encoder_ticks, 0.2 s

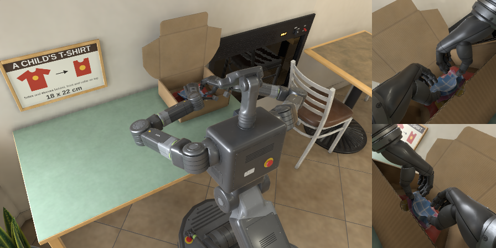R joints 62 61 -56 123 37 -41 42, 545 -159 95, 44 26 -86, 76 41 51, 23, tips 15 28 124, 21 66 125, 4 66 125, -12 66 121, -27 69 110. L joints 80 19 -80 111 12 -70 74, 545 -88 95, 45 -26 -85, -79 32 -52, 22, tips 15 -28 125, 21 -65 125, 4 -65 125, -13 -66 122, -28 -68 109. Torso joints 190. Base. Camera -514 648 1157, 59 -39 -71, -51 -86 4
2754,2737,1406,3443,2471,1581,2531,23,15,28,124,21,66,125,4,66,125,-12,66,121,-27,69,110,2960,2261,1135,3307,2184,1255,2891,22,15,-28,125,21,-65,125,4,-65,125,-13,-66,122,-28,-68,109,190,0,0,2048

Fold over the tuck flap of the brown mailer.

2773,2739,1409,3450,2494,1565,2527,24,15,27,124,21,66,125,4,66,125,-12,68,121,-27,69,110,2971,2262,1147,3315,2204,1244,2882,25,15,-27,125,21,-66,125,4,-66,125,-13,-67,122,-28,-69,109,190,0,0,2048
